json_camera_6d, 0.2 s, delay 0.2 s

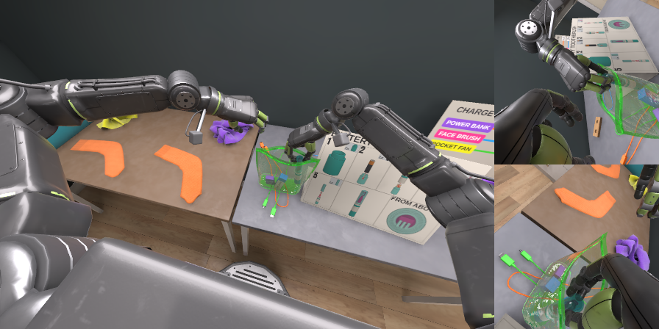R 178 -19 563, 18 64 75, -95 -9 31, 17, tips 15 29 125, 23 60 125, 6 62 125, -10 43 56, -22 42 51. L 10 -112 519, 24 21 95, -97 6 23, 49, tips 15 -15 125, 23 -79 125, 6 -79 126, -10 -41 66, -22 -39 60. Base. Camera 617, 0 -62 -79
{"right": {"position": [0.178, -0.019, 0.563], "rotation": [-0.264, 0.764, -0.589, -0.947, -0.090, 0.308], "gripper": 0.017, "thumb": [0.015, 0.029, 0.125], "index": [0.023, 0.060, 0.125], "middle": [0.006, 0.062, 0.125], "ring": [-0.010, 0.043, 0.056], "little": [-0.022, 0.042, 0.051]}, "left": {"position": [0.010, -0.112, 0.519], "rotation": [0.007, 0.977, -0.214, -0.972, 0.057, 0.229], "gripper": 0.049, "thumb": [0.015, -0.015, 0.125], "index": [0.023, -0.079, 0.125], "middle": [0.006, -0.079, 0.126], "ring": [-0.010, -0.041, 0.066], "little": [-0.022, -0.039, 0.060]}, "base": [0.000, 0.000, 0.000]}

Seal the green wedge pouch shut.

{"right": {"position": [0.180, 0.004, 0.589], "rotation": [-0.264, 0.764, -0.589, -0.944, -0.080, 0.321], "gripper": 0.002, "thumb": [0.017, 0.052, 0.117], "index": [0.022, 0.049, 0.121], "middle": [0.006, 0.050, 0.120], "ring": [-0.010, 0.043, 0.056], "little": [-0.021, 0.041, 0.052]}, "left": {"position": [0.010, -0.112, 0.519], "rotation": [0.007, 0.977, -0.213, -0.972, 0.057, 0.230], "gripper": 0.050, "thumb": [0.015, -0.014, 0.124], "index": [0.024, -0.080, 0.125], "middle": [0.006, -0.079, 0.125], "ring": [-0.010, -0.041, 0.065], "little": [-0.022, -0.039, 0.059]}, "base": [0.000, 0.000, 0.000]}
